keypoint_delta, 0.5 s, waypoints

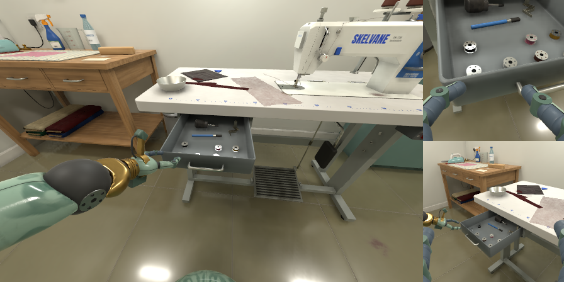R 320 -49 46, -67 7 73, 73 -4 68, 83, tips 0 -50 96, 0 49 97. L -103 237 241, 37 48 79, 91 -1 -42, 40, tips 0 26 96, 0 -25 97. Camera 307, 0 62 78, 100 0 0

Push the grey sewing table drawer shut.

R500500500 L509531540506498498498498502t500500500i500500500
